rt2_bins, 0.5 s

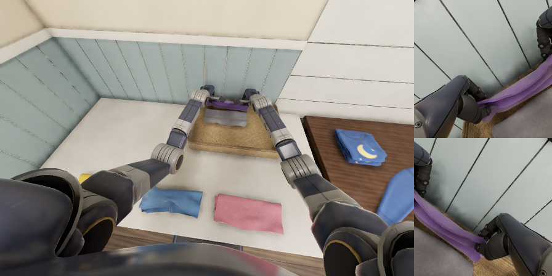R 779 -121 112, 40 9 -91, 91 7 41, 5, tips 17 33 125, 22 53 126, 4 53 125, -12 49 122, -28 49 109. L 781 74 112, 40 -9 -91, -91 6 -41, 8, tips 16 -30 125, 21 -52 126, 4 -53 127, -13 -48 121, -27 -49 109. Base. Head 8 55. Camera 107 9 662, 57 8 -82, 14 -99 0

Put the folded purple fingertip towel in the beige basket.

0 118 128 107 127 132 129 255 128 128 128 128 128 128 128 128 128 128 128 128 128 128 128 117 129 106 128 132 128 255 128 128 128 128 128 128 128 128 128 128 128 128 128 128 128 128 128 128 128 128
